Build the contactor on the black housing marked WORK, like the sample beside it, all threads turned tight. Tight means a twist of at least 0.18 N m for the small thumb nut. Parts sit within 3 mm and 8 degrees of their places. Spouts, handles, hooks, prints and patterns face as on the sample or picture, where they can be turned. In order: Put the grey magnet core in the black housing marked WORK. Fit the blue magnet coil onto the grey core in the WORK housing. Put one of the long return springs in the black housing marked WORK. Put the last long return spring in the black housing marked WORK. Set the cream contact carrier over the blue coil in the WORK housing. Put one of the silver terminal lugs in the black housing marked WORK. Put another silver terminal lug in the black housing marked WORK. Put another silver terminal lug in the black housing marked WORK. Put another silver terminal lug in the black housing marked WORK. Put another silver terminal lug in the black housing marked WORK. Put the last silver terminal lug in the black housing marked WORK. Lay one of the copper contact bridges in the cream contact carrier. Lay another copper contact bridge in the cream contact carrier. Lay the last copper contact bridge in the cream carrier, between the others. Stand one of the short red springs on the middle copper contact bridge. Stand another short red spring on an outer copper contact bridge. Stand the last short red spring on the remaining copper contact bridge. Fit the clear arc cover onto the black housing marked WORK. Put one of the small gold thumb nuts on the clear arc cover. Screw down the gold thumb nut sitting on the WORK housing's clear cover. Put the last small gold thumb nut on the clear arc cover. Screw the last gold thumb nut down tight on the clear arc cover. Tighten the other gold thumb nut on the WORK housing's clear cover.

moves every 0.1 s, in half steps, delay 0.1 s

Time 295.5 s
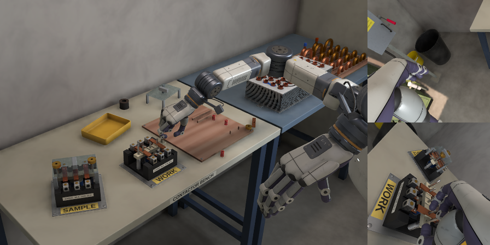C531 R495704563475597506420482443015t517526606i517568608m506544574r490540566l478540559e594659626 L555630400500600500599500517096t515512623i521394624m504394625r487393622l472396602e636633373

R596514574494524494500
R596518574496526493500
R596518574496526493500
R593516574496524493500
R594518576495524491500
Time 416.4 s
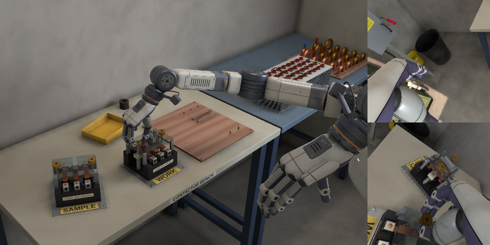C531 R471699547500600500418500443018t515529624i523561625m506563625r490540565l479539559e565666589 L555630400500600500599500517096t515512623i521394624m504394625r487393622l472396602e636633373

Rt501514496r500500497
Rl500500498
Rt501515495r500500497l500500498
Ri499492497l500500498
Rt501516495m499492497r500501497l500501498
Rl500501498
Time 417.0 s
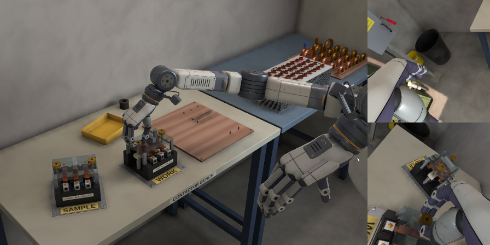C531 R471699547500600500418500443017t515530624i524561625m507563625r491540560l479539554e565666589 L555630400500600500599500517096t515512623i521394624m504394625r487393622l472396602e636633373

R500498503t501517495m499491497
Rr499501499l500501499
Rm500491496l500501499
Rt501520494i498491497m500490496
Rt501520493i498490497r500501499
hold
R500500503500506500500m500489495r500502499
R500500503500520500500
R500500503500532500500
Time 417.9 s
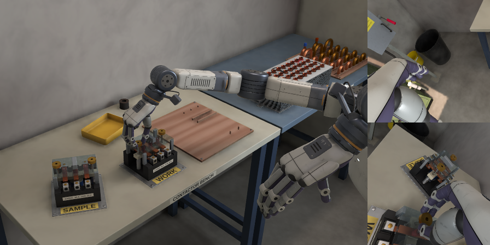C531 R471699547500600500416500445016t515530624i524560625m507563625r490543556l478541551e565666589 L555630400500600500599500517096t515512623i521394624m504394625r487393622l472396602e636633373

R500498503500540500500
R500498503500542500500
R500498503500544500500
R500498503501544501500t505519494i498491497e499484501
R500498503501544501500
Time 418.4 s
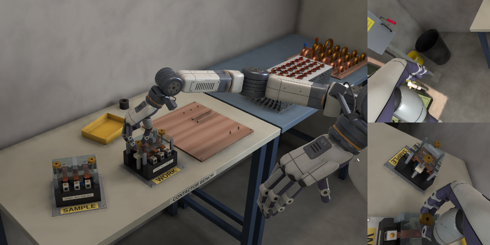C531 R471699547500600499404500471016t511531623i524559625m507564625r490543556l478541551e566665592 L555630400500600500599500517096t515512623i521394624m504394625r487393622l472396602e636633373

R500498506500542500500t509519494i498492497m498487494
R500498506500542500500
R500498506501544499500
R501498504501544499500t510519494m500488495
R501498504500542500500
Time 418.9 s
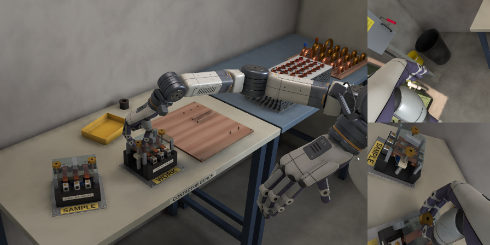C531 R471699547500600499400500507015t510531623i525559625m505564625r490543556l478541551e565663590 L555630400500600500599500517096t515512623i521394624m504394625r487393622l472396602e636633372

R501498504501532501500t512519494i497491497
R501498504501522501500
R501498504501518499500
R500498506501516499500t513519493m499487494
R501498504501516499500
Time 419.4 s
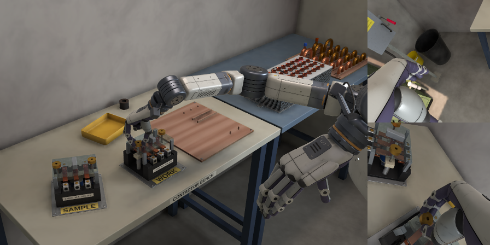C531 R471699547500600500404500527015t510531623i525559625m506564625r490543556l478541551e564662586 L555630400500600500599500517096t515512623i521394624m504394625r487393622l472396602e636633372

R503498506500516500500
R503498506500518500500t514520493
R501498507500518500500e499490490
R501498501500496500500 Le500500500
Rt515520493i496491496e500502506
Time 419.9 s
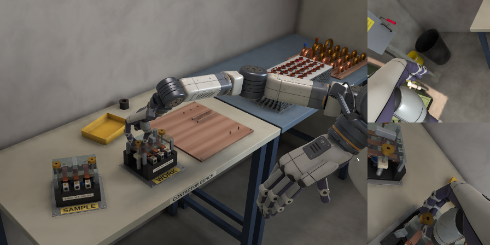C531 R471699547500600499407500537015t511531623i525559625m506564625r490543556l478541551e563661584 L555630400500600500599500517096t515512623i521394624m504394625r487393622l472396602e636633372

R501498501500494500500
hold
hold
R501500501500500500500t505517494i498489496m500484494
R504498502t493514495i499491497m501488496
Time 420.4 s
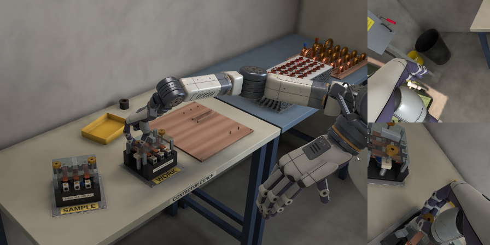C531 R470699546500600499405500532004t527542620i523558624m505564624r490543556l478541551e563661585 L555630399500600500599500517096t515512623i521394624m504394625r487393622l472396602e637632372

Rt491507498
Rm501488496
hold
Rt494506497
Rt493502499i499495498m500490496r500499501l500500501
Rt492491502i500503500m500498498r500499502l500500503
Rt490481504i501511501m500505499r500497506l501498507
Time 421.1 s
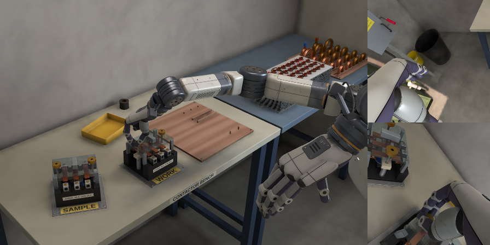C531 R470699546499600499405500532001t526544620i524557624m506564626r490543556l478541551e563661585 L555630400500600500599500517096t515512623i521394624m504394625r487393622l472396602e636632372

Rt490479505i500513501m500507500r500498506l500498504
Rt488480504i500511501m500506500r500499504l500499503
Rt494490501i499505500r500500502l500500502
Rt498498500i500501500m500501500r500500502
Rt501502500i500499500m500499500r500500502
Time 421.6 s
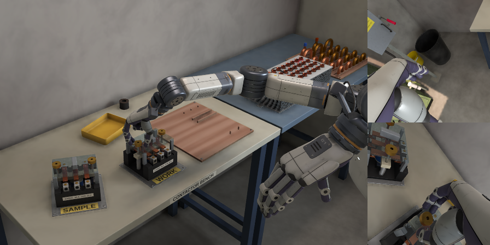C531 R471699547500600499405500532035t514521625i524571625m506571625r490540563l478540557e564661585 L555630400500600500599500517096t515512623i521394624m504394625r487393622l472396602e636632372

R500486500r500500502l501500501
R501466504t501501500i500501500m501500500r500500502
R519448523500492500500i500501500m500501500
R544440546500478500500l500500501
R568450571500466500500
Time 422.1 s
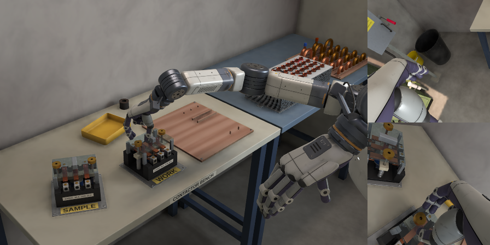C531 R473692549500600499404500529034t515523625i524571625m506571625r490540566l479539559e564659586 L555630400500600500599500517096t515512623i521394624m504394625r487393622l472396602e636632372

R579470582500460500500
R572508575499460499500e567514608
R554550556499466499500e562524585
R532568530500476497500
R515562513
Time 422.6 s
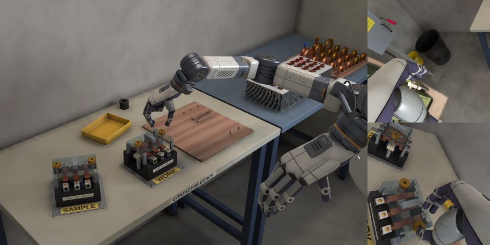C531 R488693565499600499400499500034t515523624i524571625m506572625r490540566l479539560e578661611 L555630400500600500599500517096t515512623i521394624m504394625r487393622l472396602e637632372

R501534501
hold
R500502500
hold
hold
R499500501501498501500t500502500m500499500
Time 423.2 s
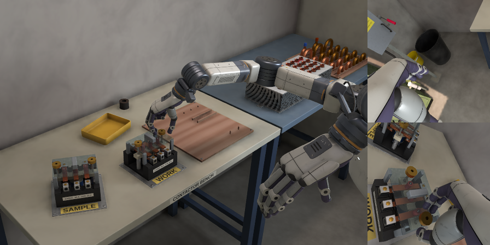C531 R489699566500600499400500497034t515523624i524571625m506572625r490540566l479539560e581664614 L555630400500600500599500517096t515512623i521394624m504394625r487393622l472396602e636632372

R496500501501496501500t500507499i499497500m500497499r500500499l500500499
Rt500505500i500496500m500495500r499500500l500499500
Rt500504500i500495500r500500501
Rt500498500i500495500m500496500r500500501
Ri500495500m500495500l501500500
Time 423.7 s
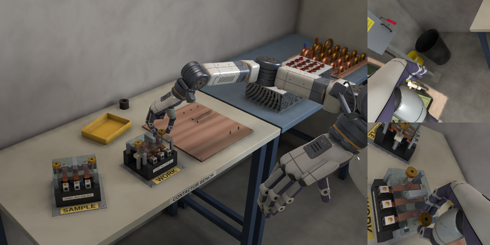C531 R489699566500600500400500495025t515527624i524568625m506567625r490540566l478539560e581664614 L555630400500600500599500517096t515512623i521394624m504394625r487393622l472396602e636632372

Ri500495500m500495500
Ri500495500m500496500
Ri500495500m500495500
Rt500507499i499497499m500497499r500500499l500500499
Rt501516496i499493497m500494497r500500497l500500498
Rt502523493i498490496m500491495l501500497
Rt502521493r500500497
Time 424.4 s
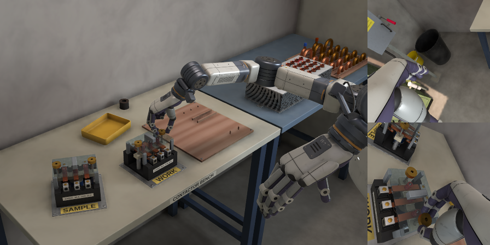C531 R489699566500600500400500495018t515528624i524561625m506561625r490540565l479539558e580664614 L555630400500600500599500517096t515512623i521394624m504394625r487393622l472396602e636632372

Ri498488496m499489495r500500497l501501497
Rt502520494r500500497
Rr500500497l500500498
Rr500500497l500500498
hold
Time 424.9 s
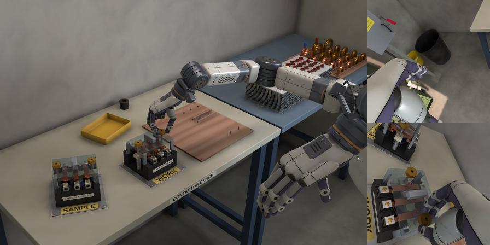C531 R489699566500600500400500495017t515529624i524561625m505561625r490540560l479539555e581664614 L555630400500600500599500517096t515512623i521394624m504394625r487393622l472396602e636632372

Rm500490496r500501497l500501498
R500500500500508500500
R500500500499522501500
R500500500499534501500t502521493r500501499l500501499
R501500501500540500500
R500500500500540500500
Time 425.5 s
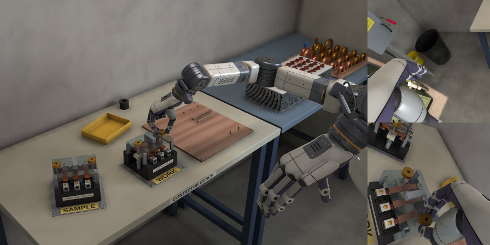C531 R489699566499600499400499504017t515528624i524560625m506561625r490541557l479540552e580664613 L555630400500600500599500517096t515512623i521394624m504394625r487393622l472396602e636632372

R500500500500540500500i498489496r499501499l500501499
R503500500500540500500
R503500500501540499500
R501500501501540499500t503518495i498491497r500501499e481492474
R501498499500540500500t504520494i498489497m500488495
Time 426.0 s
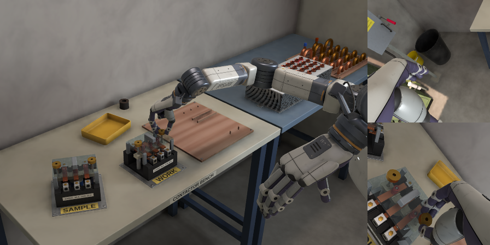C531 R489699566499600499408499539017t514529624i524560625m506562625r490542556l478542551e576664609 L555630400500600500599500517096t515512623i521394624m504394625r487393622l472396602e636632372

R503498500500540500500
R503500500500540500500i498490496
R503500500500540500500
R501500499500540500500
R501500499501540499500e480492464
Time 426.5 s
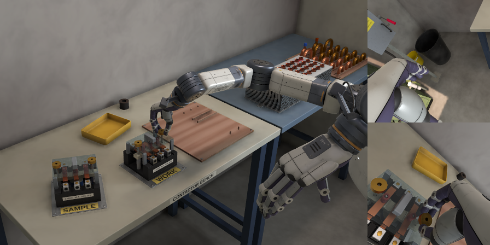C531 R489699566499600500423499564017t514529624i524560625m507562626r490543556l478542551e572663602 L555630400500600500599500517096t515512623i521394624m504394625r487393622l472396602e637632372

R503500500500540497500
R504498499499540499500
R504498499499542499500t506520494m499487494
R504498499500542500500
R504498499500540500500
